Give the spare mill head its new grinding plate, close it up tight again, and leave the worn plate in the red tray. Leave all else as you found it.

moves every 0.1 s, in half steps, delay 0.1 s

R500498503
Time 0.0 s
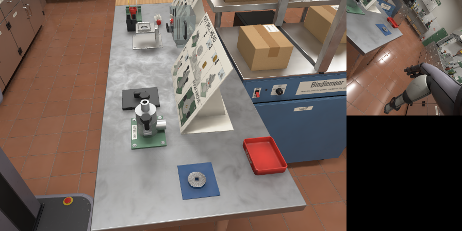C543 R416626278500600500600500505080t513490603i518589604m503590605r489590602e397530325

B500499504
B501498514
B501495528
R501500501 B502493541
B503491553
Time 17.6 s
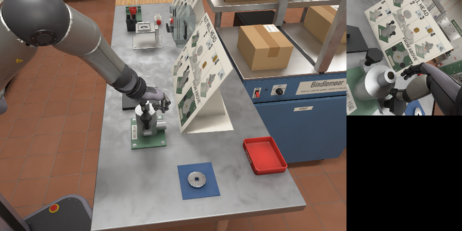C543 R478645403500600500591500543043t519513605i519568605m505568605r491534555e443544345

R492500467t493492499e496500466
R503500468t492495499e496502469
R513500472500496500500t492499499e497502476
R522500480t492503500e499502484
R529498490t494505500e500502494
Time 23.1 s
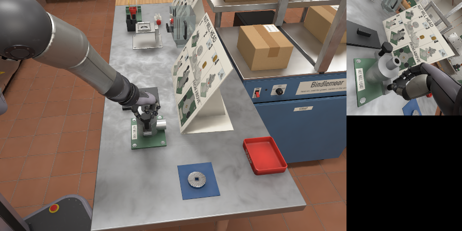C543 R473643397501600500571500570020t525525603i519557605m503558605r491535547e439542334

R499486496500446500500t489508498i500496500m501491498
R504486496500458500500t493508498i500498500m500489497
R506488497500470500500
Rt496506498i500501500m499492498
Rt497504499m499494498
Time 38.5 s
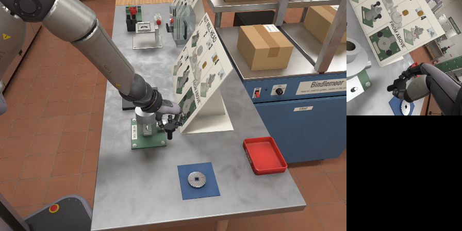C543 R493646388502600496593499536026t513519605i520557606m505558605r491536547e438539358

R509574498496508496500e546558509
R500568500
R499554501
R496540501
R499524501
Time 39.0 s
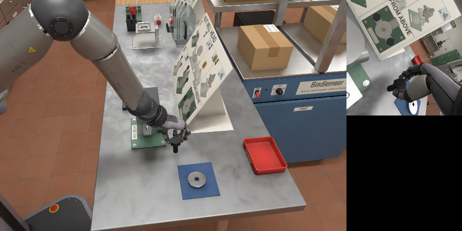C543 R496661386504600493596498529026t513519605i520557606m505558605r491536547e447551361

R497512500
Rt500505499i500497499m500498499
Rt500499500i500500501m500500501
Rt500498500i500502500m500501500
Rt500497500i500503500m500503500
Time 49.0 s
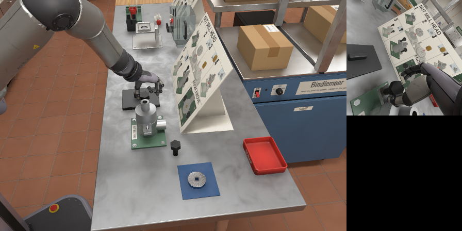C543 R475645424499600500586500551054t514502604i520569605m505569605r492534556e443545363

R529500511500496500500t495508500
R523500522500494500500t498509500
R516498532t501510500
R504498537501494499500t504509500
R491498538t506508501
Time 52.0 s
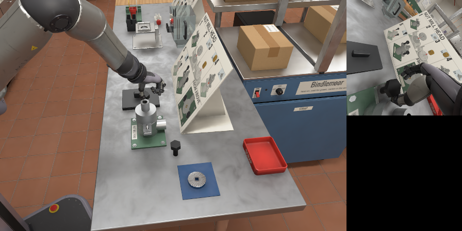C543 R476645425500600500579500562047t509509604i520569605m505569605r492534556e443545362

R511500533t505507500e497506530
R501498537500496500500
R487498536500496500500t506501501
R477498532500496500500t506498501
R466500523500496500500t506495501
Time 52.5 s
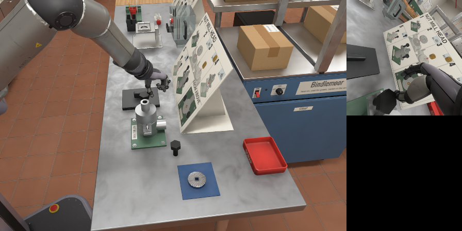C543 R479645431500600500576500565036t511519604i520569605m505569605r492534556e442546368

R461500511500496500500t505493500
R460500498500496500500t504491500
R462500486500496500500t502488500
R471500475500496500500t499487501
R483500467500494500500t496487501
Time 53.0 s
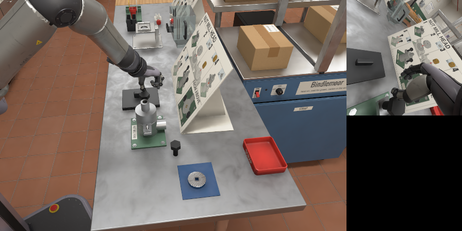C543 R474644433500600500575500567038t518517604i520569605m505569605r492534556e442546368

R496500466t494490500
R507500466500494500500t493493499
R518500472t492497499
R526500481500494500500t492501500
R530500494t493504500
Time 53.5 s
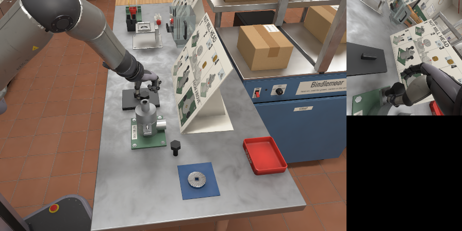C543 R473645426500600500572500569054t515502604i520569605m505569605r492534556e443545361

R531500507500496500500t494506500
R526500520500496500500t497508500
R519498529500496500500t499509500
R507498534500494500500t502510500
R494498535t504509501
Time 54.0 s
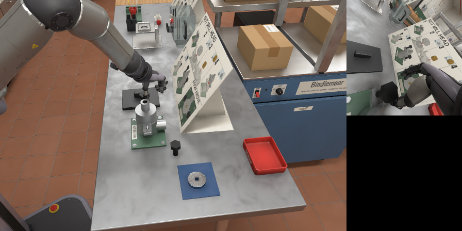C543 R479645427499600500570500571051t507504604i520569605m505569605r492534556e442545365

R480498535500496500500t506508501
R471498527500496500500t508505501
R461500517500496500500t509502501
R457500504500496500500t510497501
R459502491500496500500t509493501
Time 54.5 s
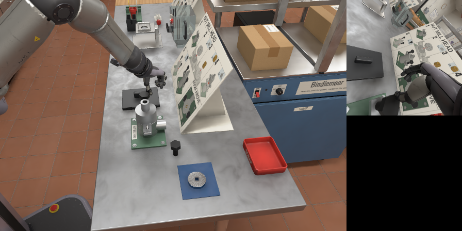C543 R476644434500600500567500574035t510521604i520569605m505569605r492534556e440545370

R467502479500496500500t506489501
R477502469501496499500t502487501
R490500466501496499500t498487500
R503500465500496500500t495489500
R514498471500494500500t494492499
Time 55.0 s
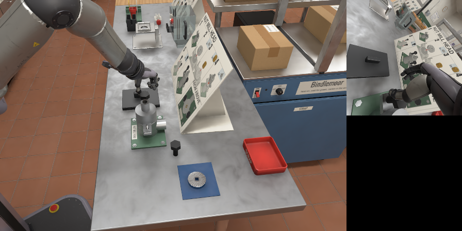C543 R471645430500600500565500576046t520510605i520569605m505569605r492534556e443545363

R522498480t494498499
R526498493500494500500t495502500
R527500505t498505500
R514500509500496500500
R478500493t501505500e508506476
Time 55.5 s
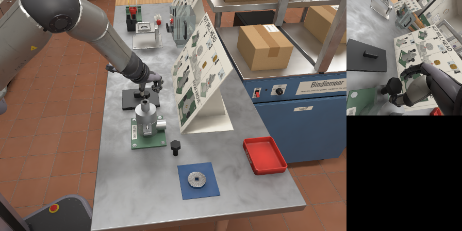C543 R476645426500600500563500578050t512506604i520569605m505569605r492534556e443545362

R451498480e513506450
R451498480t502505500
hold
Rt500500501
Rt500499500
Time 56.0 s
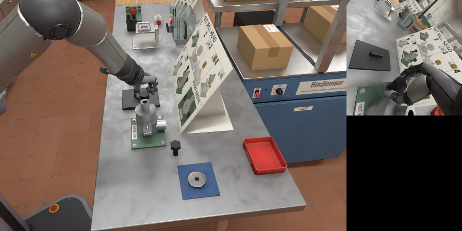C543 R470645424500600500562500579044t513512604i520569605m505569605r492534556e444546356

hold
R497498500t500499500
R496494498499532499500
R493488498499576499500
R489488500499614499500
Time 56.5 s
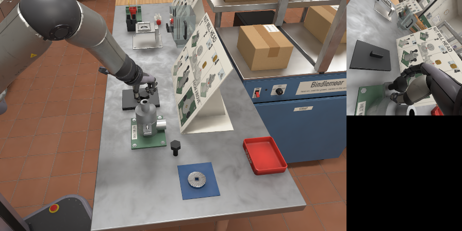C543 R470645424500600500564500577046t513510604i520569605m505569605r492534556e444546356

R490492501499634499500e478498580
R490496501499642499500
R493498501499646501500
R496498501499646501500
R499500501500646500500
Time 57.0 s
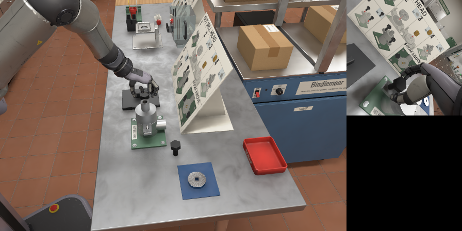C543 R469643424500600500600500500046t513510605i520569605m506569605r492534556e441546370

R499500501499624499500
R499500501499594499500t500502500i500498500m500499500
R497498500500558500500t500510500i500490500m500490500
R497498500500530500500t500512500i500488500m500489500
Rt500502500i500498500m500497500
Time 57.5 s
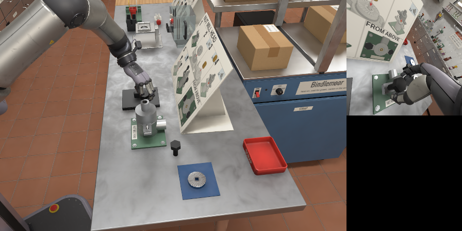C543 R470643424500600500568500427035t513515605i520563605m506563605r492534556e440554383

Rt501514497i499494499m500495499r500500499
Rt503529489i498486496m499488495r500500497
Rt505541479i498478492m499480491
R497498500500488500500t505538480i498478492m499480491
R497498500500474500500t505538481i498477492m499479491r500500498
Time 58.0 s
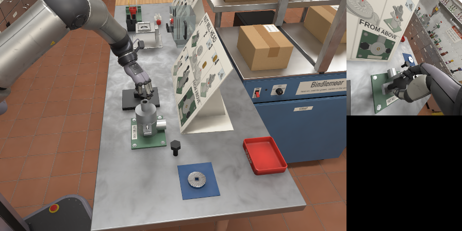C543 R470643424500600500566500425025t513522604i520560605m506560604r492534553e440554383

R499498499500460500500t504537482m499480492r500500498
R499498499500452500500t503533485i498481494m499482493r500500498
R500498500500450500500t501530487i498484495m499486495r500500498
R500498503500448500500t498525491i498486497m500490497r500500498
R500498503500448500500t495522492i499488497m500493497r500501498
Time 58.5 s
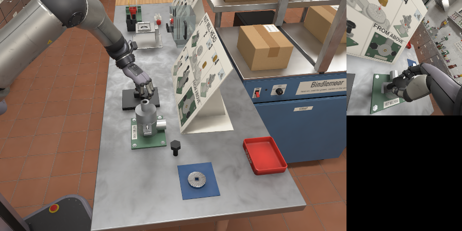C543 R469643424500600500582500442024t518521604i520560605m505557604r492534550e440551380

R500498503500448500500t492519494i500489498m501495498r500501498
R500498503500448500500t490518494i500487497
R497498500500448500500t490516495i499490497r500501499
R497496497501448499500i499492498r500501499
R497494497500448500500t489517494m501492497
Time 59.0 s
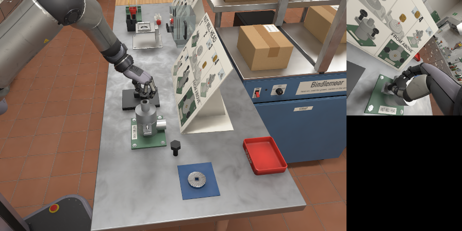C543 R470643424500600500597500477023t519522604i519557605m504558604r492535548e441547374

R497492497500448500500t488521493i499490498m501490497r500501499
R497490497500450500500t487522492i499489497m501489496
R496486498501454499500t484522491
R496484498501460499500t484521492i499489497m501488496
R499486499500472500500t493514495i500495499m500488496
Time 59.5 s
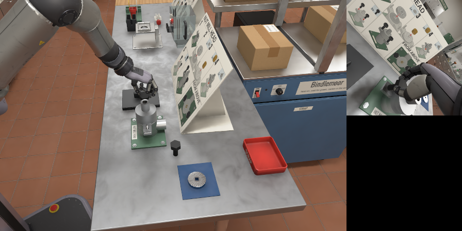C543 R470642425500600500599500510020t510525603i519553604m505561606r491536547e441545367

Rt499513496i500497499
Rt501511497i500499500m500489497
Rt502509498i500501500m500490497
R499492496500500497500t502507499i500502501m500491498
Rt502506499i500502501m499492498
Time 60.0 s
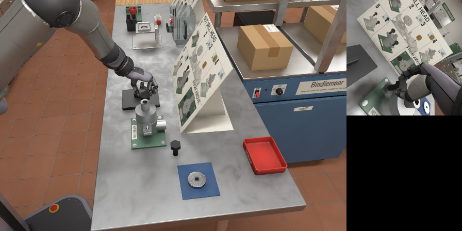C543 R469642425499600500598501520022t509523604i520553604m506562606r491536547e442545365

R500492497t501505499m499493498r500500501
Rt500504499i499501500m499494498r500499502
R499496501497500500500t500502499m500495498r500499503
R495500507489500497500r500499503
R492504512480500493500t500504499m500495498r500499503
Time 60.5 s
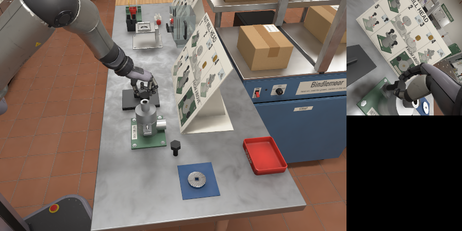C543 R470641424500600500598500520025t512520605i519556605m506560606r492536548e441544365

R491506517473500492500t501509498i500497499m499493497r500499501
R489506518473500492500t501507499i500498500m499495499
Rt500501500i500500501m500499500r500501499
Rt499498500i500502500m501502500r500501499
Rt499497500i500504500m501503500
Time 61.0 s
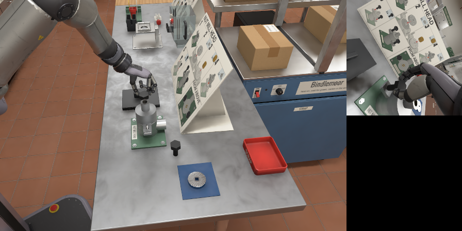C543 R469642426505599485598498520025t512520605i519555606m505560606r492535550e438546375

Rt500496500i500505500m500504500
Rt500495500i500508500m500505500r500500501
Rt501494500i500508500m500505500r500499503
Rm500503500r500499504
Rr500499504
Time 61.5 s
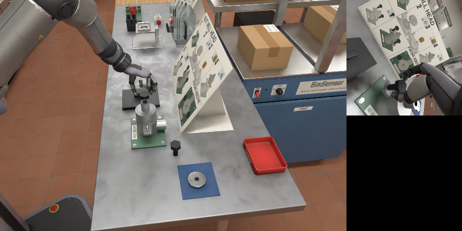C543 R469642426505599484598498520038t512514605i519563605m506566606r492535551e438546375

Rt500499500
R499500499503502500500i501501500m499500500
R502500493510506502500
R503502489518512505500r500500501
R505502485525518507500
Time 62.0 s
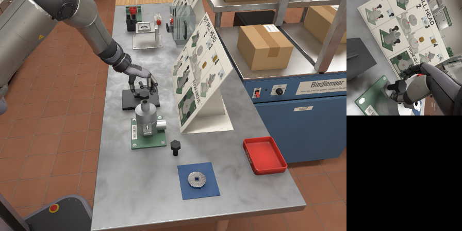C543 R469643426504599487598498518043t512512605i520567605m505567606r492534555e439546373

R505502485525518507500
R502502490518514505500
hold
R499500499
hold
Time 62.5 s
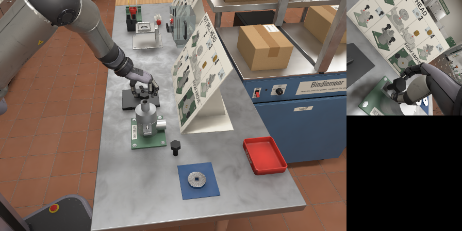C543 R470643424500600500600500509043t512512605i520567605m505567606r492534556e441546369

hold
hold
R497498500
R499498499t500504500i500496500m500495500
Rt500508500i500492500m500491500
Rt501512498i499494499m500494498r500500499
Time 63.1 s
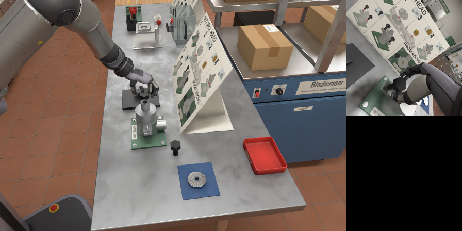C543 R470643424500600500600500508035t512515605i520563605m505563606r492534556e441546369

Rt500502500i500497500m500497499r500499500
Rt500499500i500497500m500497500
Rt501516496i499490498m500490497r500500499
Rt503533487i498484495m500484493r500500497
Rt505541480i498480493m499481491
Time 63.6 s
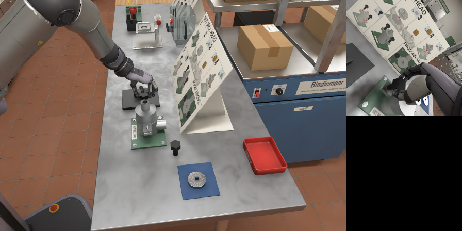C543 R470643424500600500600500508026t513519604i520558605m505558605r492534555e441546369

R497498500501498499500i498481493r500500498
R497496500501490499500t505540480i497480493m499480491r500500498
R497496500500480500500t505537482i497481493m500481492r500500498
R497492500500474500500t504532487i497483495m501484494r500500498
R499490501500470500500t503524492i498487497m502488496r500500498
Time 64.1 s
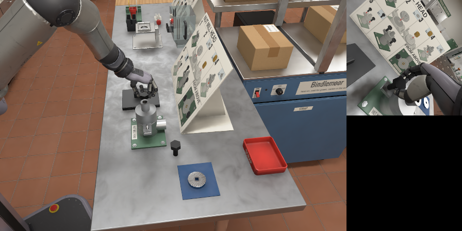C543 R470643424500600500599500515024t512521604i520558605m503558605r492534551e441545368

R499488501500472500500t502516496i499491498m502492498r500500498
R497488500500474500500t501513497i499492498m501493498r500501498
R497490500500482500500t501512497i499493498m500494498r500501498
Rt501511498i499495499
Rr500501499
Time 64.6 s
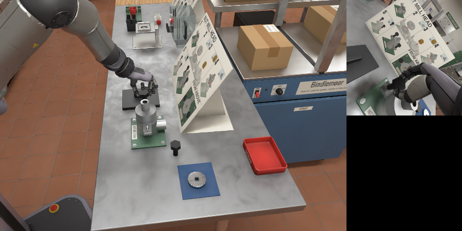C543 R470641424500600500595500531026t512520604i520558605m505558605r492535548e441544363

Rt502517495i499492498m501492497
Rt502518495i499491498m501491497r500501499
Rt502519495i498490498m500490497
R499490501t502519495
R499476501
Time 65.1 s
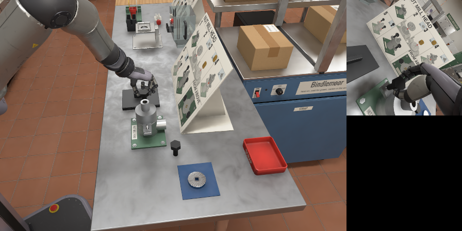C543 R470641424500600500595500532025t512520604i520558605m505558605r492536547e441544363

R490456501
R475440499500502500500t502517495m501491497
R446448495500506500500t502516496i499491498
R414474492500512500500t502515496m500492497
R393516490500516500500i499492498
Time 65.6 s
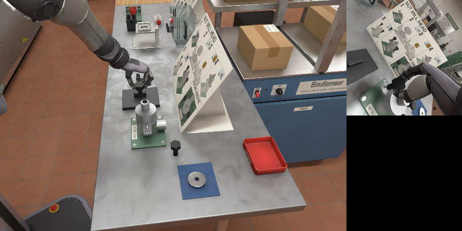C543 R463632423500600501596500530025t513520604i520558606m505558605r492536547e436538360

R390552492499518499500
R408582492500516500500t501514497m500493498
R436600496
R462606497
R483600499
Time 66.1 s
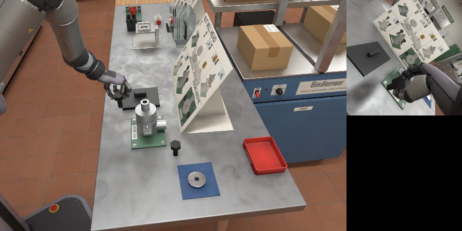C543 R447645422500600500598500521025t512519604i520558606m505557605r492536547e435540371

R492586500
R497570500
R497554500i499493498
R497538500
R497524500
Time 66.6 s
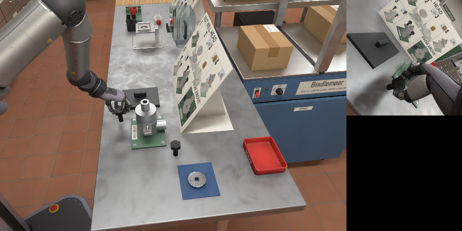C543 R446661422500600500598500520025t512519605i520558605m505557605r492536547e439552382

hold
Rt501507499i499496499m500497499
Rt500499500i500500501m500499500
Rt500499500i500502500m500502500
Rt500498500i500503500m500503500
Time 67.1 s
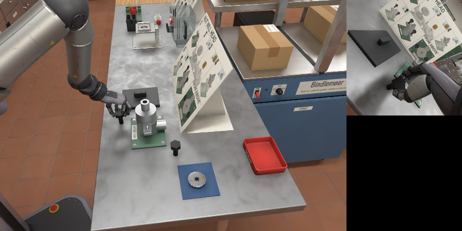C543 R446663422500600501598500520028t512518605i520559606m505558605r492536547e440554383

Rt500497500i500504500m500504500
Ri500503500
Rt500499500m500502500r500499503
Rr500498505
Rm501501500r500498505
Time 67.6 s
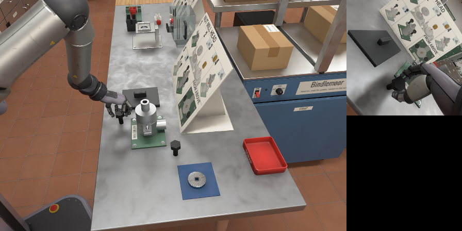C543 R446663422500600501598500520034t512515605i520563606m505562605r492535549e440554383

Rr500499505
Rr500500504
hold
hold
R499474501t500493500i499508500m500508500
